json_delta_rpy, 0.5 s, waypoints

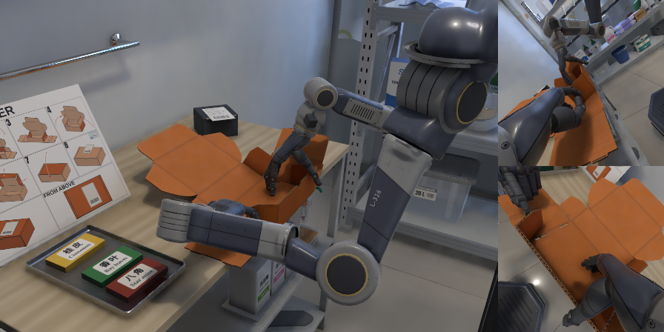R 412 -40 798, -34 1 -94, 88 37 -31, 96, tips 15 -11 123, 21 106 124, 4 106 126, -12 107 122, -28 103 103. L 429 206 774, 1 -40 -91, -3 91 -40, 0, tips 32 -78 94, 30 -109 121, 5 -40 64, -10 -37 59, -22 -38 55. Base. Camera -22 970 1372, 44 -79 -43, -87 -50 2

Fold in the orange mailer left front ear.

{"right": {"position": {"x": -1.9, "y": -0.2, "z": -5.9}, "rotation": {"roll": -0.3, "pitch": 1.8, "yaw": 0.2}, "thumb": {"thumb_x": 0.0, "thumb_y": -1.6, "thumb_z": -0.1}, "middle": {"middle_x": -0.3, "middle_y": 8.3, "middle_z": -0.8}, "ring": {"ring_x": -0.1, "ring_y": -0.1, "ring_z": 0.2}, "little": {"little_x": 0.1, "little_y": 1.5, "little_z": -0.2}}, "left": {"position": {"x": 12.1, "y": -54.3, "z": -16.8}, "rotation": {"roll": -0.3, "pitch": -0.1, "yaw": -7.2}, "thumb": {"thumb_x": -0.1, "thumb_y": 0.1, "thumb_z": 0.0}, "index": {"index_x": -1.7, "index_y": -0.3, "index_z": 0.8}, "middle": {"middle_x": 0.0, "middle_y": 0.0, "middle_z": 0.3}, "ring": {"ring_x": 0.0, "ring_y": -0.1, "ring_z": -0.2}, "little": {"little_x": -0.3, "little_y": -0.3, "little_z": 0.3}}, "base": {"forward": 0.1, "left": -0.2, "turn_left": 0.0}}
